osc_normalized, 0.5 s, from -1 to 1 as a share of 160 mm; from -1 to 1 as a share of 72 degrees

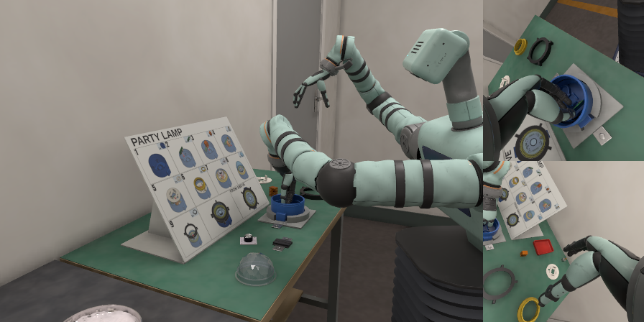R 418 -374 293, 0 0 -100, 100 0 0, 81, tips 13 -10 103, 18 89 104, 3 90 105. L 517 -115 51, 14 27 -95, 40 87 30, 8, tips 13 -28 105, 18 -49 105, 4 -49 106. Camera 582 876 401, 5 -97 -23, -100 -5 -1

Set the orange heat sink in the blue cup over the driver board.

[0.000, 0.000, 0.000, 0.000, 0.000, 0.000, -1.00, 0.000, 0.000, 0.000, 0.000, 0.000, 0.000, 0.000, 0.000, 0.000, -0.011, -0.022, 0.182, 0.000, 0.000, 0.000, 0.83, -0.003, -0.006, -0.004, 0.000, 0.000, 0.000, 0.000, 0.000, 0.000]
